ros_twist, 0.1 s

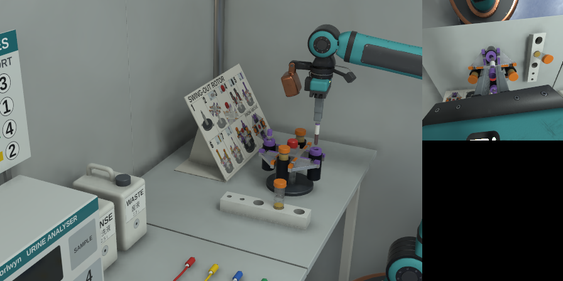R 373 77 1090, 0 1 -100, -26 97 1, 15. Camera -252 1646 1730, 49 -77 -40, -84 -54 1

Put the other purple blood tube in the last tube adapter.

twist: {linear: {x: 0.000, y: 0.000, z: 0.000}, angular: {x: 0.00, y: 0.00, z: 0.00}}
gripper: {position: 0.009}
